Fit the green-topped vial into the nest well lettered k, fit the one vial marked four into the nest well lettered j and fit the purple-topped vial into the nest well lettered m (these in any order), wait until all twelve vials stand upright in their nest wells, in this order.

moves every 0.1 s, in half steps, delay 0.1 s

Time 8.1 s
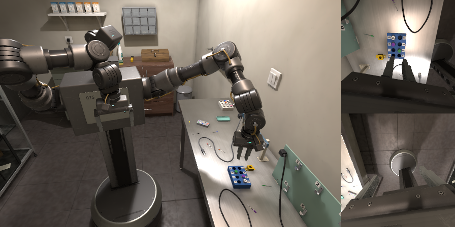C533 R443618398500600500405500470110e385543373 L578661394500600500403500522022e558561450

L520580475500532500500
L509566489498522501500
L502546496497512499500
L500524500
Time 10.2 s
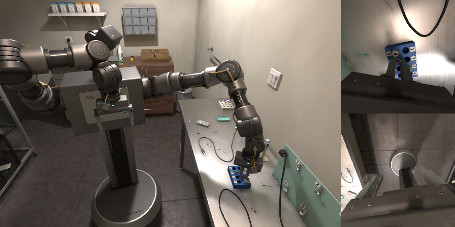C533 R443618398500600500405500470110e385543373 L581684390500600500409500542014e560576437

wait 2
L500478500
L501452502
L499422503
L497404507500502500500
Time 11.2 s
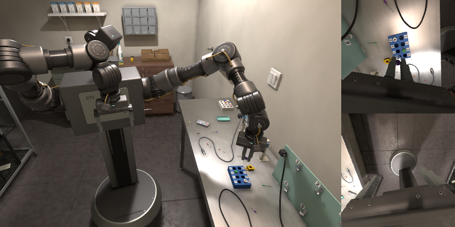C533 R442618398500600500405500470110e385543373 L581657399500600499410500544014e557559453

L496486618
L495496620503506501500
L493500617503506501500e503500610
L491502618502506499500e495502613
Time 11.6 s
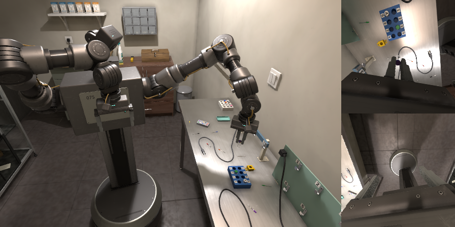C533 R443618399500600500405500470110e385543373 L580655421500600500412500547014e559558471

L493502620502504499500e489504610
L493502620503504501500e480502604
L494502619501506502500e469496599
L494502619e461488593
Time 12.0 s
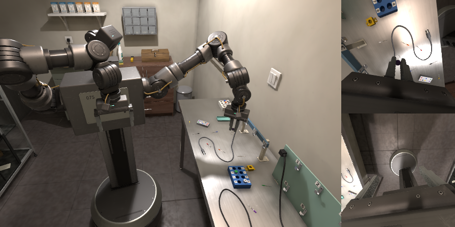C533 R443618399500600500405500470110e385543373 L579655445500600500414500550014e557559494

L498500621502504499500
L501498619502506499500
L504498619502506499500
L509500619502506499500
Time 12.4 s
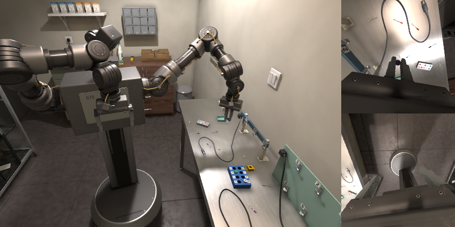C533 R443618398500600500405500470110e385543373 L578655469500600499416500554014e548556513

L515500617
L519500617501504502500
L523498614501506502500
L525498615502506499500
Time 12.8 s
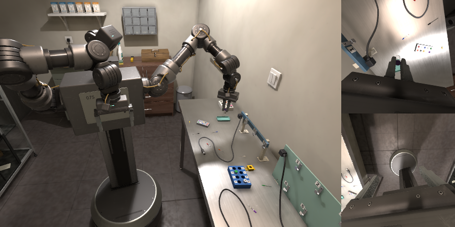C533 R443618398500600500405500470110e385543373 L582655496499600499418500557014e536554527

L530498614502504499500
L533500612502504499500
L536500613502506499500
L538500612
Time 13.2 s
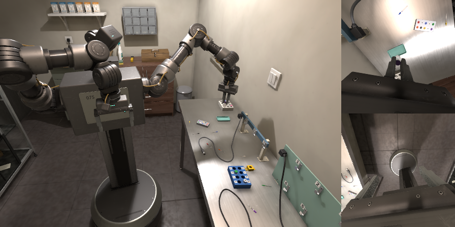C533 R443618398500600500405500470110e385543373 L588655517500600500420500560014e533554530

L539500611502504499500
L538502609502506499500
L538518605500506500500
L533540593500504500500
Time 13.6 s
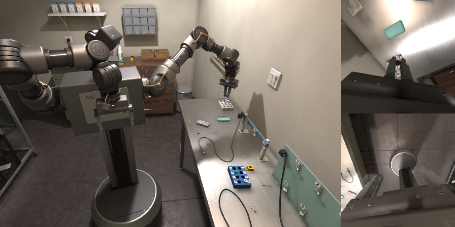C533 R442618398500600500405500470110e385543373 L596656542500600500422500563014e537560531

L522566559502504499500
L511578528502504499500
L504568507
L502548499
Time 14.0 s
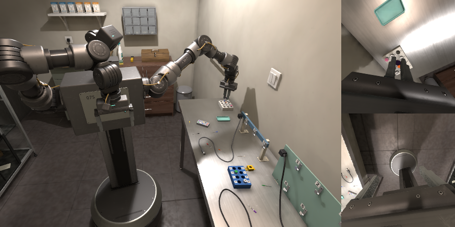C533 R443618399500600500405500470110e385543373 L600669551500600500424500565014e542569533

L499524498502500499500
hold
hold
hold
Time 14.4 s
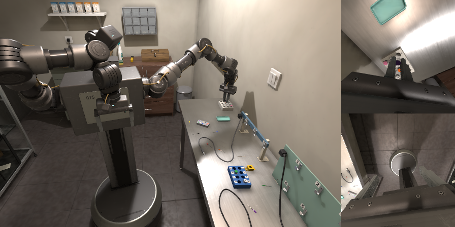C533 R443618398500600500405500470110e385543373 L600673551500600500424500565014e543573534

hold
L497506499
L496514501
L497518499
L500518500
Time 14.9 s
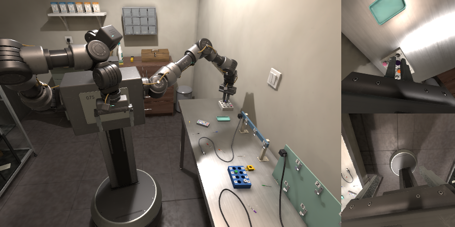C533 R443618398500600500405500470110e385543373 L599676551500600500424500565014e543574535

L500516500
L498512501
hold
L499502498
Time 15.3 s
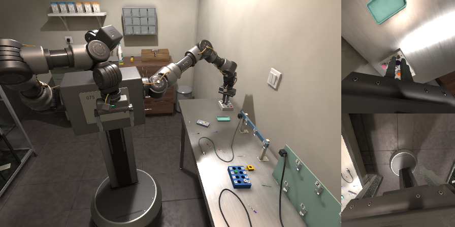C533 R443618398500600500405500470110e385543373 L599678551500600500424500565014e544576535

hold
hold
hold
L500508500
L500516500
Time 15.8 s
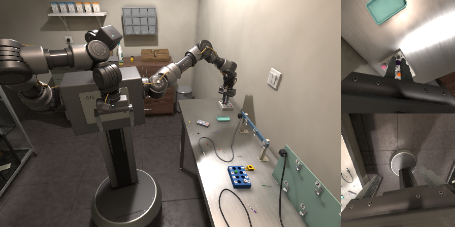C533 R443618398500600500405500470110e385543373 L599679551500600500424500565014e544576535

L500520500
L500522500
L500516500
L500510500
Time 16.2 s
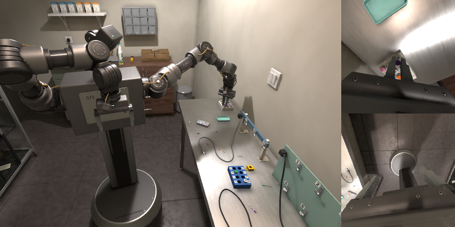C533 R443618398500600500405500470110e385543373 L599683551500600500424500565014e545579535

L498504501
hold
hold
hold
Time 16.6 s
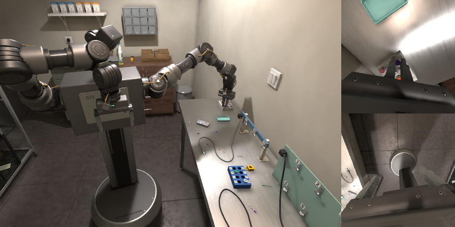C533 R443618398500600500405500470110e385543373 L599684551500600500424500565014e545580536

L500500500500500500514
L500500500500500500508
hold
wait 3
L499478498
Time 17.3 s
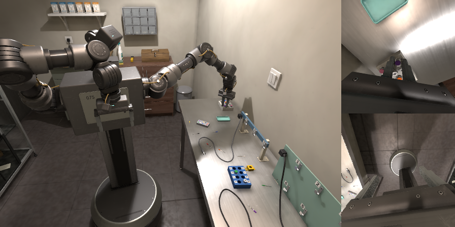C533 R443618398500600500405500470110e385543373 L599684551500600500424500565022e545580535

L499454498
L495426492
L490412478
L481414453
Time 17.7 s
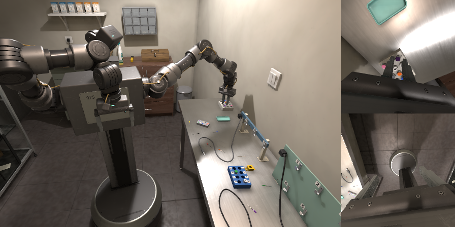C533 R443618399500600500405500470110e385543373 L599673549500600500424500565022e542570534

L473430427
L467458407
L464480394
L461496389
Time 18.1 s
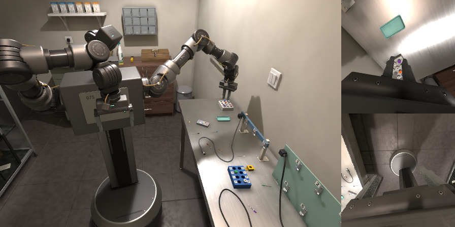C533 R442618398500600500405500470110e385543373 L594661536501600501424500565022e537561532

L461500389
L462500391
L464500387
L467502385
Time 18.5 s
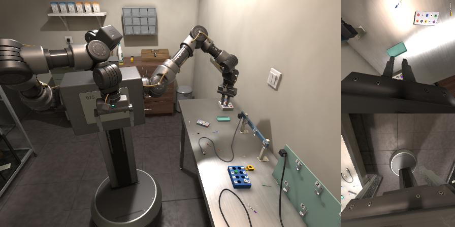C533 R443618398500600500405500470110e385543373 L586661511501600501424500565022e536557530

L470502386498498501500
L473500386
L476500387
L479500384
